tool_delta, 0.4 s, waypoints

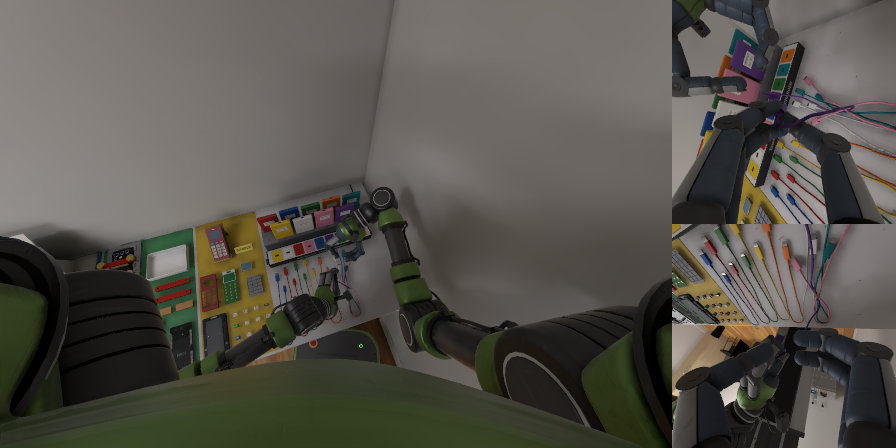R 17 773 283, -27 82 -51, 94 34 5, 19, tips 0 -19 130, 12 18 131, -12 18 131. L -6 795 230, 20 54 82, 40 72 -57, 0, tips 0 1 143, 12 -10 148, -12 -1 141. Base. Head 3 62. Camera 953, 0 88 47, 100 0 0

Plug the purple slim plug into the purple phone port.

R497498527503486511501t500500500i500500500m500500500 L501500499t500470476i500536478m500513492 E500500
